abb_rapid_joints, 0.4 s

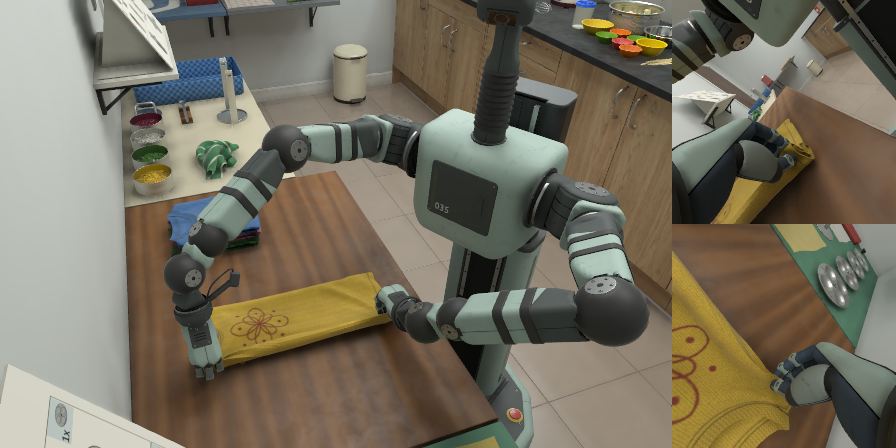R joints 111 10 15 53 -1 -51 -68, 629 -198 33, -15 -27 -95, 44 85 -31, 0, tips 13 38 102, 19 49 105, 2 49 105, -11 44 102. L joints 104 30 54 119 9 -27 -114, 301 -25 30, -17 -30 -94, 45 82 -34, 0, tips 14 -39 102, 18 -50 105, 3 -48 104, -11 -45 102. Torso joints 647. Base. Camera 938 401 835, -59 -54 -60, -67 74 0
T_ROB_R: MoveAbsJ [110.7,10.4,14.9,53.2,-0.6,-50.9,-67.5], vmax, fine, tool0;
T_ROB_R: g_MoveTo 0.0;
T_ROB_R: Set_thumb [13.4,37.8,102.4];
T_ROB_R: Set_index [18.7,49.4,105.0];
T_ROB_R: Set_middle [2.2,49.5,105.1];
T_ROB_R: Set_ring [-11.0,43.9,102.2];
T_ROB_L: MoveAbsJ [103.7,30.5,54.0,118.7,8.9,-27.1,-113.6], vmax, fine, tool0;
T_ROB_L: g_MoveTo 0.0;
T_ROB_L: Set_thumb [13.9,-39.1,101.6];
T_ROB_L: Set_index [18.5,-50.1,105.0];
T_ROB_L: Set_middle [3.3,-48.4,103.8];
T_ROB_L: Set_ring [-10.7,-45.2,102.0];
Set_torso [647.4];
Set_base [0.0,0.0,0.0];

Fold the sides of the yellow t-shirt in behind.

T_ROB_R: MoveAbsJ [108.3,7.9,14.6,49.2,0.3,-52.5,-66.7], vmax, fine, tool0;
T_ROB_R: Set_thumb [18.0,66.9,83.5];
T_ROB_R: Set_index [16.5,29.0,95.3];
T_ROB_R: Set_middle [3.8,38.0,99.7];
T_ROB_R: Set_ring [-11.0,43.7,102.2];
T_ROB_L: MoveAbsJ [102.3,31.9,52.7,117.0,7.7,-29.7,-115.6], vmax, fine, tool0;
T_ROB_L: Set_thumb [17.3,-65.8,84.4];
T_ROB_L: Set_index [16.3,-28.9,94.9];
T_ROB_L: Set_middle [3.9,-40.4,99.8];
T_ROB_L: Set_ring [-10.7,-45.6,101.9];
Set_base [-0.2,0.0,0.0];
